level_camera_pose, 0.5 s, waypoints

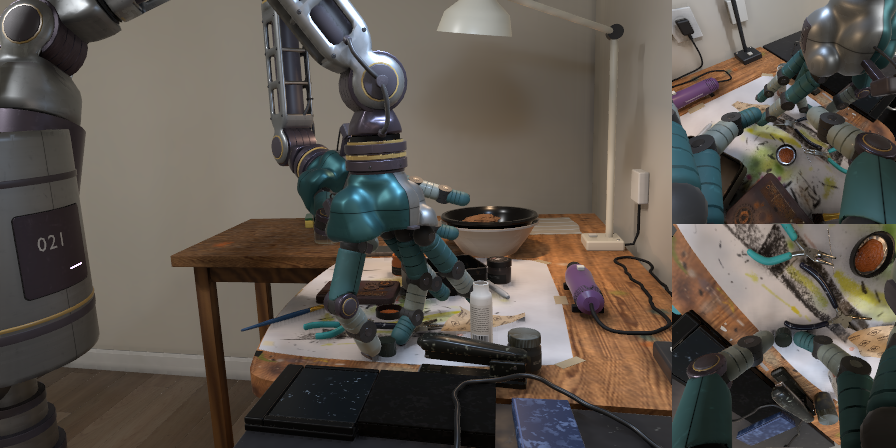R 51 308 760, 0 100 0, 79 0 61, 29, tips 0 -30 232, 37 160 210, 0 27 234, -37 162 208. L 78 198 910, 49 41 -77, -85 0 -53, 70, tips 0 51 231, 37 -161 210, 0 -47 234, -37 -161 210. Camera 340, -1 19 98, 100 7 0
R513577440500600500579500561029t500500500i500500500m500500500r500500500 L519549477549541423415500447070t500500500i500500500m500500500r500500500

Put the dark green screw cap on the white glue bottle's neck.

R513577440500600500579500561008t500508497i500498502m500489497r500495504 L519549478549541423415500447070i500495495r500495495
